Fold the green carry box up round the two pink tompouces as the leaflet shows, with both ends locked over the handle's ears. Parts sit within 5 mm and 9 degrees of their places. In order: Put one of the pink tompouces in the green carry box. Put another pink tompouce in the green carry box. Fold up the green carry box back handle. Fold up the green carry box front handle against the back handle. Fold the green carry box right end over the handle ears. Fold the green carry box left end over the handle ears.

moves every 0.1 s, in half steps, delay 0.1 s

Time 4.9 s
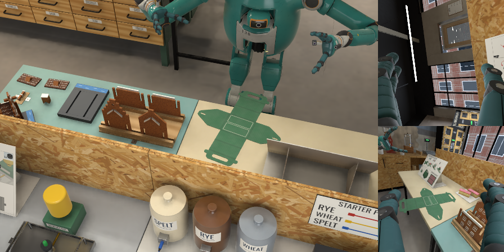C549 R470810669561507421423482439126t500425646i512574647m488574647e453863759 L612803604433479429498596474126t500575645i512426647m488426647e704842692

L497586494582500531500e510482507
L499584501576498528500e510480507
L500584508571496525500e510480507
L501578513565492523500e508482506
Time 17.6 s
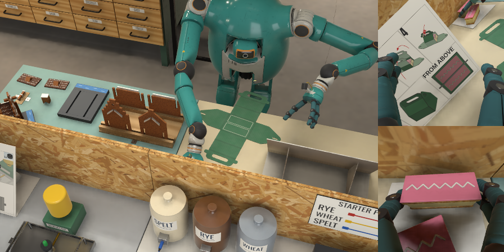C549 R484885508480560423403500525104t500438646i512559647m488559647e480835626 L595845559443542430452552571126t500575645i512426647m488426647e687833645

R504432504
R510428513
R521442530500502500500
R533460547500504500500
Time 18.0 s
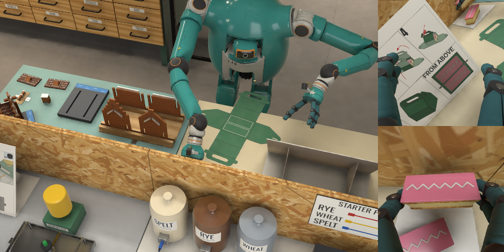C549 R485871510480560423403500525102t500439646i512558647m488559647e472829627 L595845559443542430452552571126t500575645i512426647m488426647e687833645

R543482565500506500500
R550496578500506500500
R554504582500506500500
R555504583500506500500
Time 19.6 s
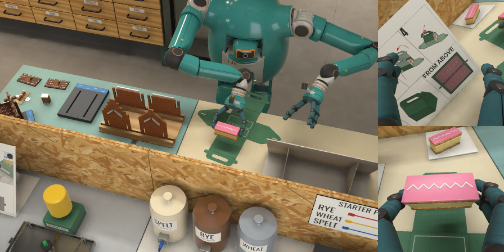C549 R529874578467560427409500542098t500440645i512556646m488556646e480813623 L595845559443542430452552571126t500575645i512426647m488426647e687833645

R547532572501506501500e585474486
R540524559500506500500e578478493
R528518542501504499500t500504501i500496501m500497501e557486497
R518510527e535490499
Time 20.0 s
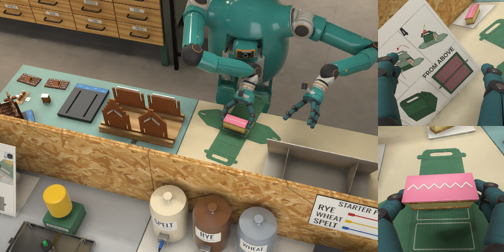C549 R538880592464559428411500545098t500441645i512556646m488556646e496809621 L595845559443542430452552571126t500575645i512426647m488426647e687833645

R507506513503502500500e517498500
R501502504
hold
hold
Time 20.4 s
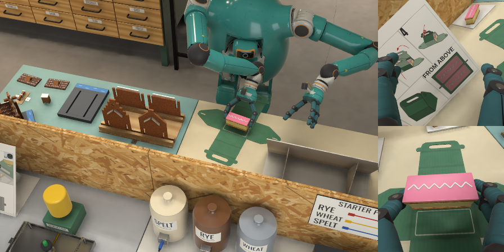C549 R540881595463560429411500546097t500441646i512555647m488556647e498809621 L595845559443542430452552571126t500575645i512426647m488426647e687833645

R499506499e504496499
R496512496e508490500
R493520493e510490501
R493524490500498500500e506498500
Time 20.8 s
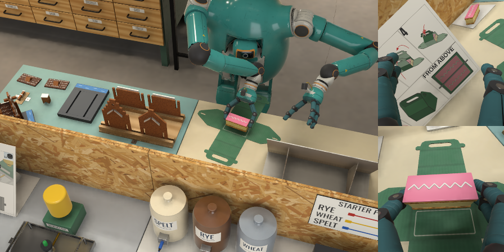C549 R539883594463560429411500546096t500442646i512555647m488555647e499807621 L595845559443542430452552571126t500575645i512426647m488426647e687833645

R493526493e501510499
R494522497e500514500
R497512497
R500508500
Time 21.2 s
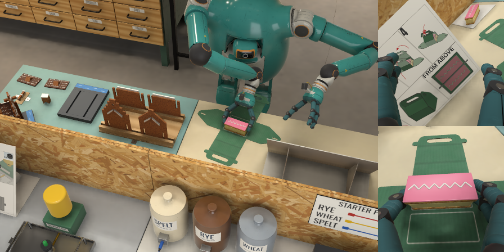C549 R538888593464560429411500545096t500442646i512555647m488555647e499809621 L595845559443542430452552571126t500575645i512426647m488426647e687833645

R500506500
hold
hold
hold
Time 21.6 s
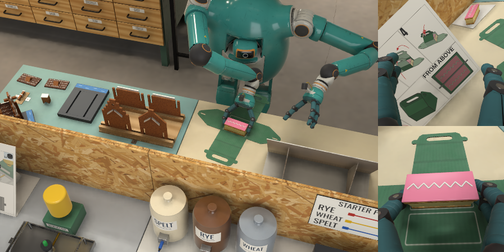C549 R538889593464560429411500545099t500440646i512557647m488556647e500810621 L595845559443542430452552571126t500575645i512426647m488426647e687833645

Rt500502500i500499500m500499500
Rt500501500i500500501m500501500
Rt500498500i500502500m500502500
Rt500497500i500503500m500503500
Rt500495500i500504500m500504500
Rt500491500i500508500m500510500
Rt500485499i500512500m500516500
Rt500489500i500511500m500516499
Rt500494500i500510499m500511499
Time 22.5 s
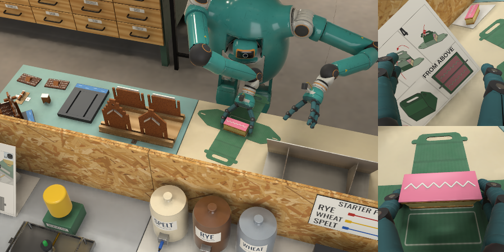C549 R538889593464560429411500545126t500426645i512569647m488572647e499810621 L595845559443542430452552571126t500575645i512426647m488426647e687833645

Rt500498500m500503499
Rm500499500
hold
hold
hold
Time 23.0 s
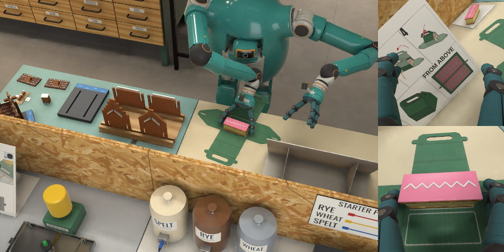C549 R538889593464560429411500545126t500424645i512574646m488574646e499810621 L595845559443542430452552571126t500575645i512426647m488426647e687833645

R500498500
hold
R500494500
R501488501
R503474506
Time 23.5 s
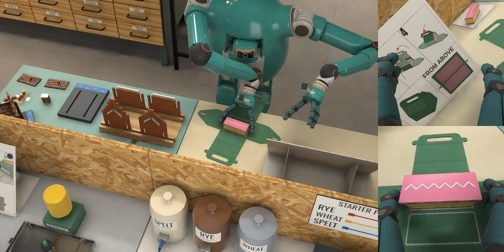C549 R538887593464560429411500545126t500424645i512574646m488574646e499809621 L595845559443542430452552571126t500575645i512426647m488426647e687833645

R504458507
R500446500500498500500
R490442487500494500500
R479448468503490500500
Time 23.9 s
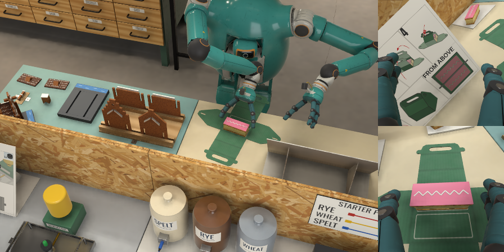C549 R537875592466560428409500542126t500424645i512574646m488574646e496801622 L595845559443542430452552571126t500575645i512426647m488426647e687833645

R466462446504486499500
R456478428507480499500
R449490418507476499500
R446496412507476499500e421478523
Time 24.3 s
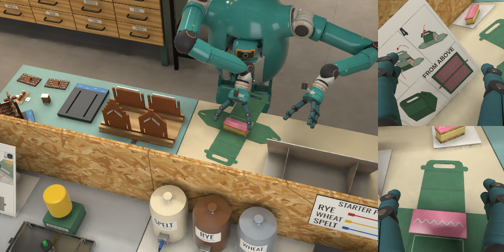C549 R529871578475564427405499531126t500424645i512574646m488574646e480793625 L595845559443542430452552571126t500575645i512426647m488426647e687833645

R443498412507476499500e428486524
R445496411507474499500e436490524
R445496411508474497500e446494523
R445496411508476497500e458498520
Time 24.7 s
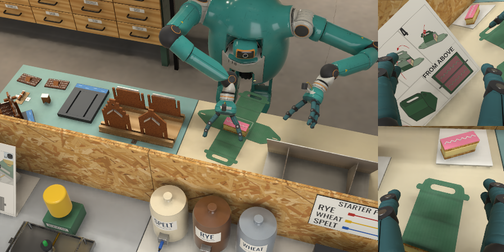C549 R518871559489569428401498513126t500424645i512574646m488574646e467791630 L595845559443542430452552571126t500575645i512426647m488426647e687833645

R445498411507476499500e470502513
R446502412506476497500e483508506
R448512414506480497500e499516496
R450512417504484499500
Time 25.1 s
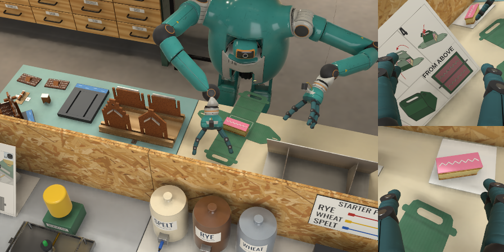C549 R506872540502573431400500497126t500424645i512574646m488574646e464792631 L595845559443542430452552571126t500575645i512426647m488426647e687833645

R457520429503488500500
R467516445500490500500
R477512463500494500500
R487508479
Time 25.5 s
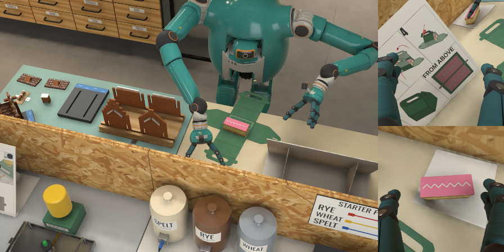C549 R499876528507574433401500490126t500424645i512574646m488574646e466799628 L595845559443542430452552571126t500575645i512426647m488426647e687833645

hold
hold
hold
hold
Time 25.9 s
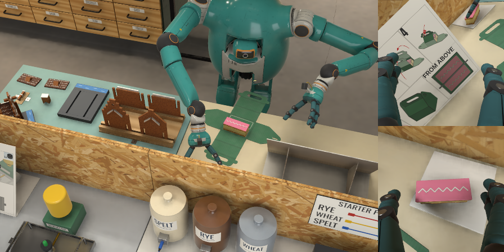C549 R499876527507574433401500490126t500424645i512574646m488574646e467800628 L595845559443542430452552571126t500575645i512426647m488426647e687833645

R500502500t500505500i500496500m500496500
R500504497t500504501i500497501m500497501
R499508496t500503500i500497500m500497500
R499510493t500502501i500498501m500498501
R499510493501500501500t500502501i500497501m500497501
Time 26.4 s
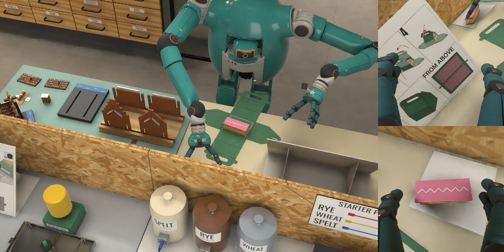C549 R498877526507574433401500489125t500428646i512570647m488570647e467802627 L595845559443542430452552571126t500575645i512426647m488426647e687833645

R499508493t500501500i500499500m500499500
R499508496t500502500i500499500m500498500
R500510497i500499500m500499500
R500512497t500499499i500501499m500502499
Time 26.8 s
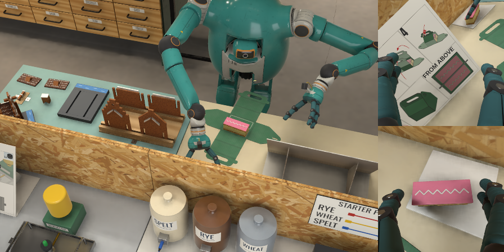C549 R498879525507574434401500489120t500431646i512569647m488568647e468804627 L595845559443542430452552571126t500575645i512426647m488426647e687833645

R499512499
R499510499i500502499
R500510500
R500512500
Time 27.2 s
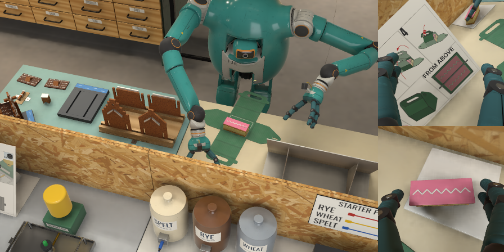C549 R498882525507574433401499489123t500429646i512569647m488570647e469805626 L595845559443542430452552571126t500575645i512426647m488426647e687833645

R500512500
R500510500
R500510500
R500510500
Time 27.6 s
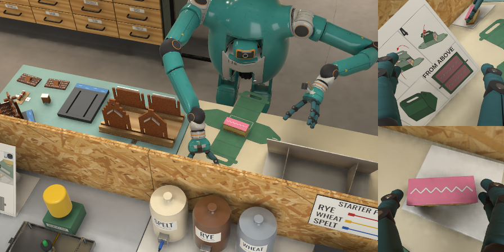C549 R498884525507574434401500489123t500429646i512570646m488570646e469807626 L595845559443542430452552571126t500575645i512426647m488426647e687833645

R501512499
R500510497
R500512497
R500510500
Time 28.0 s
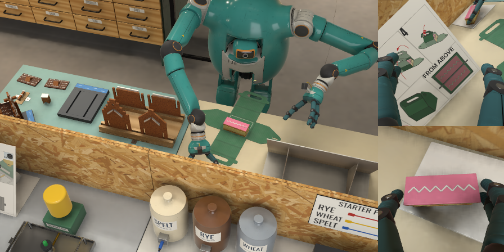C549 R498886524507574433401499489123t500429646i512570646m488570646e470809626 L595845559443542430452552571126t500575645i512426647m488426647e687833645

hold
hold
R499500499
hold
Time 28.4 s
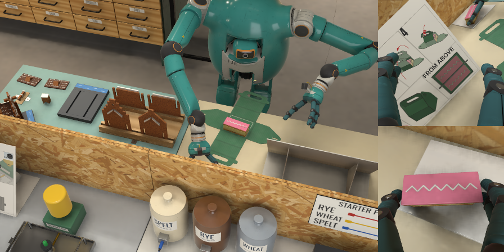C549 R498887524507574433401499489123t500429646i512570646m488570646e470809626 L595845559443542430452552571126t500575645i512426647m488426647e687833645

hold
Rt500505500i500495500m500495500
Rt500506500
Ri500495500m500495500
Rt500503500i500495500m500495500
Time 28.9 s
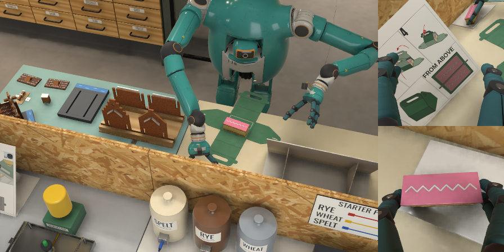C549 R498887524507574433401500489111t500435646i512564647m488564647e470809626 L595845559443542430452552571126t500575645i512426647m488426647e687833645

Ri500495500m500495500
Rt500502500i500495500m500495500
Rt500502500i500495500m500495500
Ri500495500m500495500
Ri500498501m500498501
Rt500503501
R501498501t500505501i500497501m500497501
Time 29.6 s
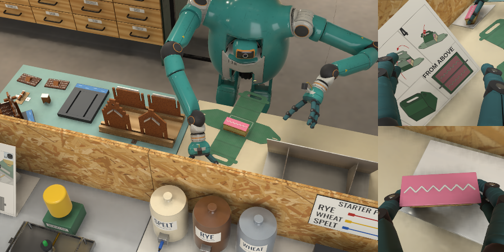C549 R498887524507574433401499489105t500437645i512559647m488559647e470809626 L595845559443542430452552571126t500575645i512426647m488426647e687833645

R501492501m500496500
R501484501i500496500
R504466507
R509450517501502499500e492450508
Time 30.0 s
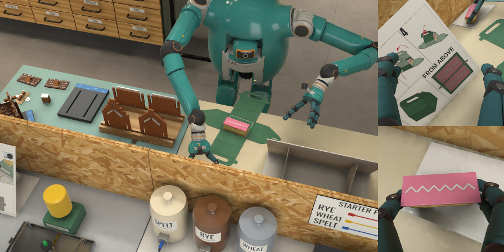C549 R499884525507574433401499489103t500438646i512558647m488558647e469806626 L595845559443542430452552571126t500575645i512426647m488426647e687833645

R516438530501506499500
R526438542500508500500
R535454558500512500500
R541470569503514500500
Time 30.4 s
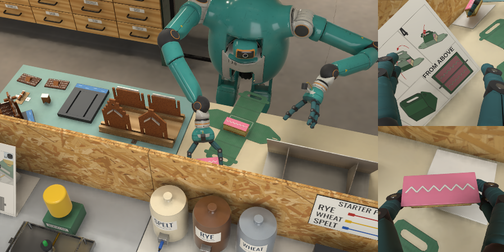C549 R504872534503574433400500495101t500439646i512558647m488558647e467792629 L595845559443542430452552571126t500575645i512426647m488426647e687833645

R547486581503516500500
R550496586500518500500
R551502588500518500500
R552504586501518499500e523480497
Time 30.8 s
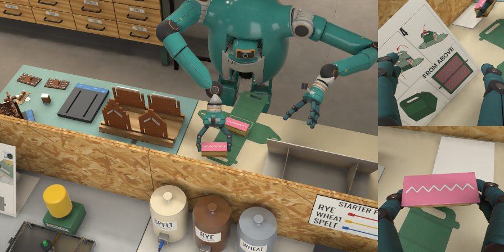C549 R513870552494574433400500508101t500439646i512557647m488557647e467786631 L595845559443542430452552571126t500575645i512426647m488426647e687833645

R552504586501518499500
R551504588503518500500
R551504588503518500500t500503500i500497500m500497500
R551504588501520501500e554492486
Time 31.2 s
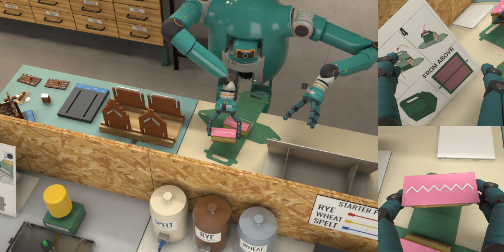C549 R524870570486575435402500521100t500440646i512557647m488557647e474784629 L595845559443542430452552571126t500575645i512426647m488426647e687833645

R551504588501520501500e562492486
R552504586500518500500m500497500e565498486
R552506586500518500500e566504487
R550508586501518501500e569508487
